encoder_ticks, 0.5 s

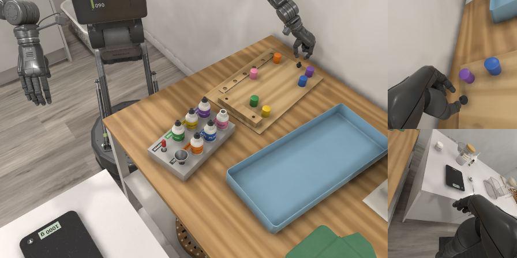R joints 119 51 -105 106 -102 71 -123, 517 -220 317, 0 0 -100, 100 0 0, 96, tips 15 -12 123, 21 106 124, 4 106 125, -13 107 122, -28 104 102. L joints 77 101 -105 74 70 -34 50, 266 786 71, 0 0 -100, -52 -86 0, 10, tips 15 -29 124, 15 -65 125, 7 -43 74, -10 -40 66, -22 -39 60. Torso joints 314. Base. Camera 1396 43 1081, -62 14 -77, 22 98 0
3406,2628,857,3250,888,2853,654,96,15,-12,123,21,106,124,4,106,125,-13,107,122,-28,104,102,2926,3195,856,2887,2843,1661,2622,10,15,-29,124,15,-65,125,7,-43,74,-10,-40,66,-22,-39,60,314,0,0,2048

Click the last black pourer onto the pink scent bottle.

3406,2628,857,3250,888,2853,654,96,15,-12,123,21,106,124,4,106,125,-13,107,122,-28,104,102,2895,3156,804,2851,2838,1728,2680,5,15,-33,124,15,-60,125,7,-43,74,-10,-40,66,-21,-39,59,314,0,0,2048
